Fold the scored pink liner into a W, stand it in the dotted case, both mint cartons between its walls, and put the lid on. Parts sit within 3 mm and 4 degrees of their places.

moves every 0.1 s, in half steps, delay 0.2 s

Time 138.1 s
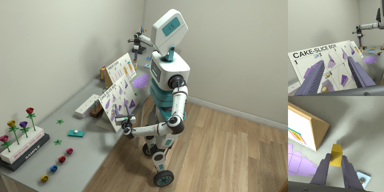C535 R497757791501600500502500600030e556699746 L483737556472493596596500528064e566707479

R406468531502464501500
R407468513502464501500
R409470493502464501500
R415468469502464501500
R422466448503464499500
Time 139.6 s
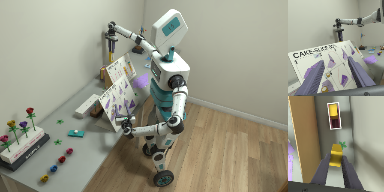C535 R438730754500600501417500555030e507685736 L483737556473493596596500528064e566707479

R472502449498482499500
R481502468499488502500
R493500486499494502500
hold
R500500500
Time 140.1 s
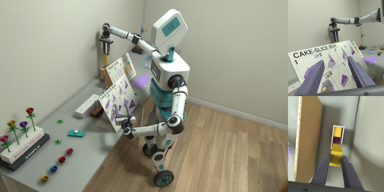C535 R430730739500600501408500538030e502684733 L483737556473493596596500528064e566707479

hold
hold
R498502495
R496504489498500499500
R494508484
R492514483
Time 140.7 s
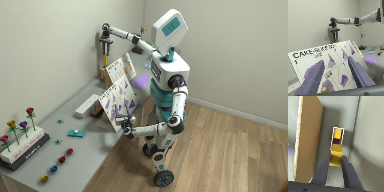C535 R430730738500600500408500538030e502684733 L483737556472493596596500528064e566707479

R495524487
R499534493
R498546499
R500556500
R500568500
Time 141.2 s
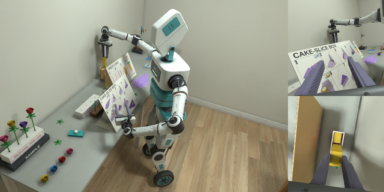C535 R429738735500600500408500538030e502686733 L483737556472493596596500528064e566707479

R500572500
R500568500
R500558500
R502540501
R500522500
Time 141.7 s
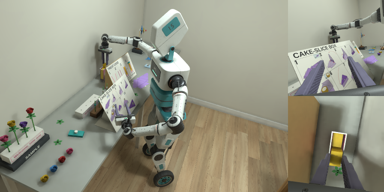C535 R429757735501600500408501538030e504690734 L483737556472493596596500528064e566707479

R500508500
hold
hold
R500500500500500500507
hold
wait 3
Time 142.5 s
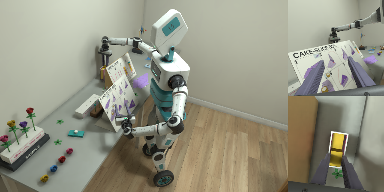C535 R429759735500600500408500538030e504691735 L483737556472493596596500528064e566707479

hold
hold
hold
R500490500
R499480497
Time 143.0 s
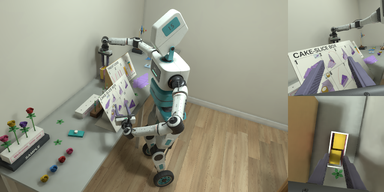C535 R429759735500600500408500538037e504691734 L483737556473493596596500528064e566707479

R498464490
R493448482
R489432467
R482422451
R480420436e469470476
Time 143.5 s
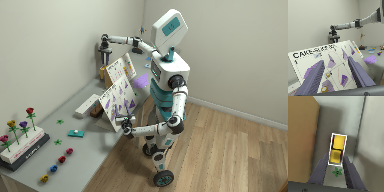C535 R428748731500600500408500538037e502689733 L483737556473493596596500528064e566707479

R478422431
R478430436
R482442446
R486458461
R491472476
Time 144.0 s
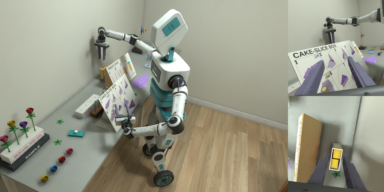C535 R422728714500600500408500538037e493681726 L483737556472493596596500528064e566707479

R497488488
hold
hold
hold
B499500501
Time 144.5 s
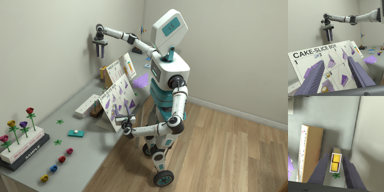C535 R421724711500600500408500538037e492680723 L483737556473493596596500528064e566707479

B493500509
B481500524
R501498498 B468499541
L505498498 B457498554
R501496498 L504498497 B450497563
L503500499 B448497566
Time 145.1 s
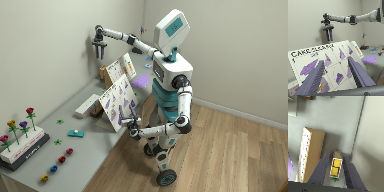C535 R422724700501600500405501530037e491680717 L498737551464493593593500536064e594707483

B450497564
B456497556
B465498545
L496500502 B477499530
R499504501 B491500514
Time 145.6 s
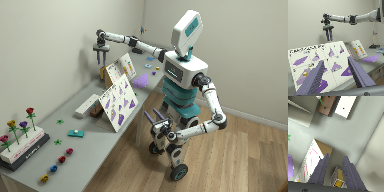C535 R432724672500600500400500507037e494680705 L540737545443493582582500557064e647707500

R497504503 L494500500 B505500507
B519500513
R497502497 B533501526
R499500493 B544502537
L500504494 B552502544
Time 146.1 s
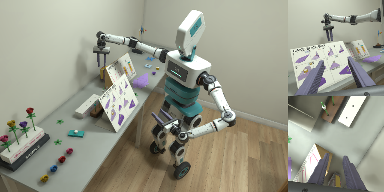C535 R428724661500600499400500500037e486680695 L544737540438493578578500562064e651707500

R499500496 B558502549
B561503552
B560503552
B555503548
B548502541
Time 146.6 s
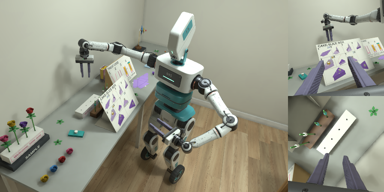C535 R401724600501600500402501481037e453680649 L539738505424493564565500576064e652707489

B539501533
B527501523
R500500504 B513501512
R502498508 L500498504
hold
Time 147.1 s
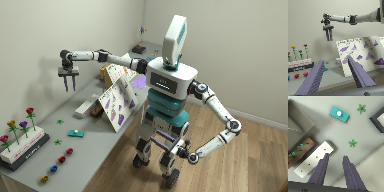C535 R392724564501600501405501470037e438680619 L539738485417493556556500583064e653707482

L499498503
hold
hold
hold
R500502500
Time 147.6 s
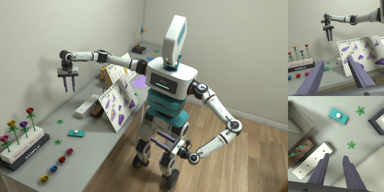C535 R393724566500600500405500470037e438680621 L540737487417493556556500583064e653707482

R502508495500504500500
R505518488500510500500
R509532478500516500500
R513546467500522500500
R515558457500530500500
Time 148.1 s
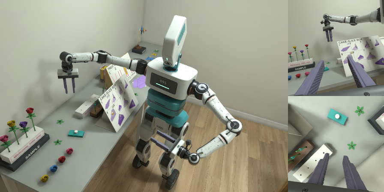C535 R394729562500600500402500479037e438681620 L540737487417493556556500583064e653707482

R516568452500534500500
R518572451500536500500
R520570450500538500500
R520570450498538501500
R519572448498536501500
